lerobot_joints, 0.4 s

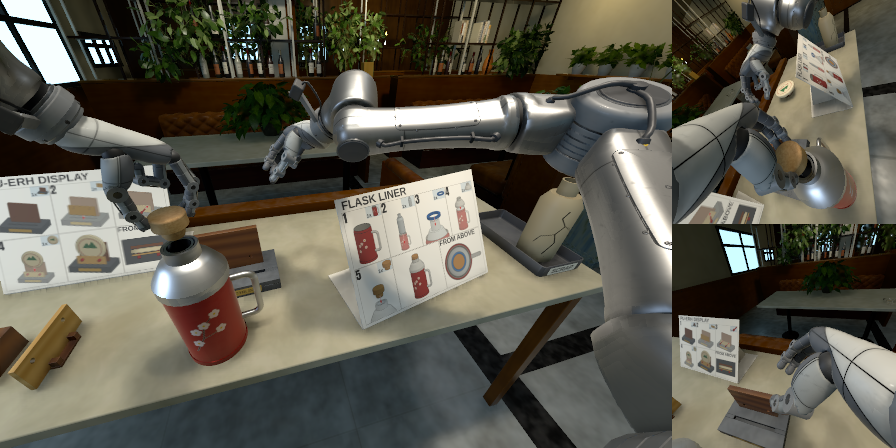R joints 101 62 -82 112 76 -40 97, 684 -21 313, -2 64 -77, 100 4 0, 40, tips 14 22 134, 26 78 135, 7 79 135, -11 43 72. L joints 138 78 -111 127 118 -43 16, 525 144 322, 0 2 -100, -62 78 2, 42, tips 14 -20 134, 26 -79 136, 7 -78 135, -11 -47 60. Torso joints 622. Base. Camera 141 -22 520, 81 -21 -55, -25 -97 0
{"right_j1.pos": 100.7, "right_j2.pos": 61.9, "right_j3.pos": -82.3, "right_j4.pos": 111.8, "right_j5.pos": 75.9, "right_j6.pos": -40.4, "right_j7.pos": 97.2, "right_grip.pos": 39, "right_thumb_x.pos": 13.9, "right_thumb_y.pos": 22.0, "right_thumb_z.pos": 133.6, "right_index_x.pos": 25.6, "right_index_y.pos": 78.2, "right_index_z.pos": 135.1, "right_middle_x.pos": 6.7, "right_middle_y.pos": 78.9, "right_middle_z.pos": 135.4, "right_ring_x.pos": -11.0, "right_ring_y.pos": 43.1, "right_ring_z.pos": 71.6, "left_j1.pos": 138.0, "left_j2.pos": 77.8, "left_j3.pos": -111.1, "left_j4.pos": 127.1, "left_j5.pos": 118.4, "left_j6.pos": -43.4, "left_j7.pos": 16.0, "left_grip.pos": 41, "left_thumb_x.pos": 13.6, "left_thumb_y.pos": -20.3, "left_thumb_z.pos": 134.0, "left_index_x.pos": 26.1, "left_index_y.pos": -79.0, "left_index_z.pos": 135.6, "left_middle_x.pos": 7.1, "left_middle_y.pos": -78.1, "left_middle_z.pos": 134.8, "left_ring_x.pos": -10.9, "left_ring_y.pos": -46.7, "left_ring_z.pos": 60.4, "t1.pos": 621.6, "forward.pos": 0.0, "left.pos": 0.0, "turn_left.pos": 0.0}

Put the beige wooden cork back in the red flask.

{"right_j1.pos": 100.7, "right_j2.pos": 61.9, "right_j3.pos": -82.3, "right_j4.pos": 111.7, "right_j5.pos": 75.9, "right_j6.pos": -40.4, "right_j7.pos": 97.2, "right_grip.pos": 39, "right_thumb_x.pos": 13.6, "right_thumb_y.pos": 21.7, "right_thumb_z.pos": 133.7, "right_index_x.pos": 25.6, "right_index_y.pos": 78.3, "right_index_z.pos": 135.1, "right_middle_x.pos": 6.7, "right_middle_y.pos": 78.4, "right_middle_z.pos": 135.2, "right_ring_x.pos": -11.0, "right_ring_y.pos": 43.1, "right_ring_z.pos": 71.7, "left_j1.pos": 137.3, "left_j2.pos": 77.6, "left_j3.pos": -111.7, "left_j4.pos": 127.8, "left_j5.pos": 117.0, "left_j6.pos": -42.3, "left_j7.pos": 16.7, "left_grip.pos": 26, "left_thumb_x.pos": 15.6, "left_thumb_y.pos": -42.3, "left_thumb_z.pos": 129.1, "left_index_x.pos": 24.3, "left_index_y.pos": -66.7, "left_index_z.pos": 133.3, "left_middle_x.pos": 6.8, "left_middle_y.pos": -68.0, "left_middle_z.pos": 131.9, "left_ring_x.pos": -10.8, "left_ring_y.pos": -46.0, "left_ring_z.pos": 60.8, "t1.pos": 621.6, "forward.pos": 0.0, "left.pos": -0.1, "turn_left.pos": 0.0}
